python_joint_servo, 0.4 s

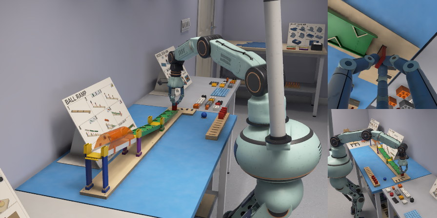R joints 44 66 42 8 68 43, 471 -475 59, -1 5 -100, 0 -100 -5, 5, tips 0 -15 147, 6 5 146, -8 5 146. Torso joints 272. Base. Camera -101 1548 679, 29 -91 -30, -95 -30 2
arm.servo_j([0.775, 1.153, 0.741, 0.141, 1.190, 0.748])
arm.gripper.move(0.005)
arm.move_thumb(0.000, -0.015, 0.147)
arm.move_index(0.006, 0.005, 0.146)
arm.move_middle(-0.008, 0.005, 0.146)
torso.move(0.272)
base.move(0.000, 0.000, 0.000)

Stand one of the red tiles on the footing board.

arm.servo_j([0.775, 1.149, 0.743, 0.141, 1.191, 0.747])
arm.gripper.move(0.000)
arm.move_thumb(0.000, -0.010, 0.145)
arm.move_index(0.003, 0.002, 0.144)
arm.move_middle(-0.005, 0.003, 0.144)
